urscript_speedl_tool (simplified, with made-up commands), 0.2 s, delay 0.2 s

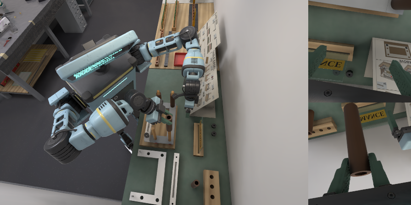R 6 695 331, 64 77 -8, 13 0 99, 31. L 127 872 486, 0 100 0, 22 0 98, 110. Base. Camera 1084, -8 85 52, 100 9 0

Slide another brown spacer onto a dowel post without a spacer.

right: speedl(in_tool([0.009, -0.001, 0.018, 0.00, 0.00, 0.00]), a=5)
right: rq_move(254)
left: speedl(in_tool([0.000, 0.000, 0.000, 0.00, 0.00, 0.00]), a=5)
left: rq_move(1)
set_base([0.000, 0.000, 0.00])
